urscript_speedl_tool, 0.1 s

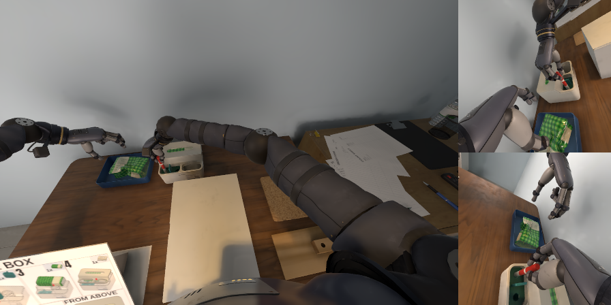R -302 517 415, 0 100 0, -94 0 35, 7, tips 16 35 125, 24 57 126, 6 57 125, -10 41 59, -21 41 53. L -475 461 412, 14 98 12, -76 18 -63, 76, tips 15 -1 124, 23 -92 126, 6 -92 125, -10 -40 66, -22 -39 59. Base. Head -11 49. Camera 679, 0 75 66, 100 0 0

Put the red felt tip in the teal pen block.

speedl(in_tool([-0.007, 0.005, 0.082, 0.00, 0.00, 0.00]), a=5) # right
rq_move(255) # right
set_thumb([0.000, 0.000, 0.000]) # right
set_index([0.000, 0.000, 0.000]) # right
set_middle([0.000, 0.000, 0.000]) # right
set_ring([0.000, 0.000, 0.000]) # right
set_little([0.000, 0.000, 0.000]) # right
speedl(in_tool([0.000, 0.000, 0.000, 0.00, 0.00, 0.00]), a=5) # left
rq_move(53) # left
set_thumb([0.000, 0.000, 0.000]) # left
set_index([0.000, 0.000, 0.000]) # left
set_middle([0.000, 0.000, 0.000]) # left
set_ring([0.000, 0.000, 0.000]) # left
set_little([0.000, 0.000, 0.000]) # left
set_base([0.000, 0.000, 0.00])
set_head([0.00, 0.00])
